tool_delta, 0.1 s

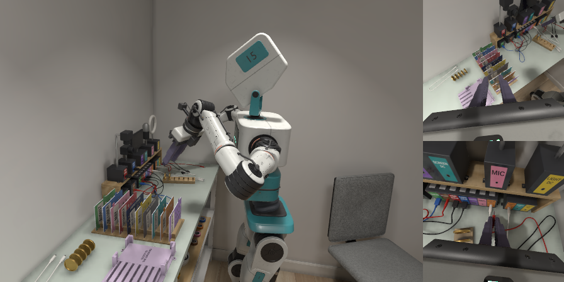R -259 686 1744, -57 82 10, 18 1 98, 8. L -137 397 1053, -47 82 33, 58 0 81, 30. Base. Camera 767, 2 29 96, 100 -5 0

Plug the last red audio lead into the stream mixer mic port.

R504471530500500498492 L500500500 B500500500
